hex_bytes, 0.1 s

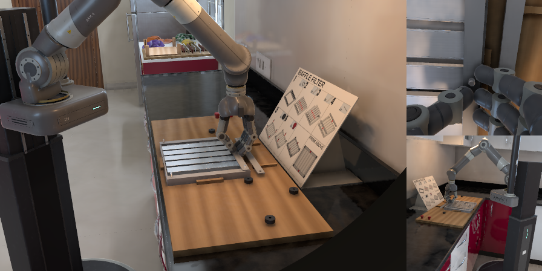R 93 520 1253, 1 100 1, 99 -1 17, 0, tips 0 -13 176, 30 9 178, 0 9 178, -30 10 178. Base. Camera 586, -1 36 93, 100 3 0

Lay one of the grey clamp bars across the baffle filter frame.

800800800800800800FFF80078D82D80085A813800853813800853819800800800
